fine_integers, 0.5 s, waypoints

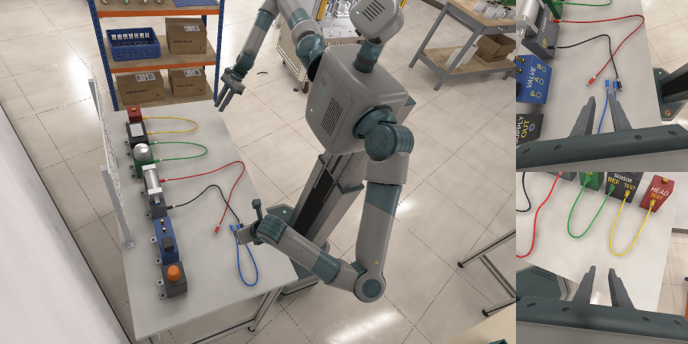R 329 -503 129, 47 12 -87, 25 -97 0, 30. L 467 183 135, 8 -49 -87, -99 -14 -1, 30. Base. Camera 771 657 1153, -35 -54 -76, -91 37 16
32942,-50298,12867,-29545,-3788,-7657,2959,46685,18344,13507,20762,-18124,5605,3014,0,0,0

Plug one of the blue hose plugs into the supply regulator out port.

32938,-50301,12864,-29544,-3790,-7663,2959,45596,13653,7101,19803,-19060,5072,3014,4,-16,-4
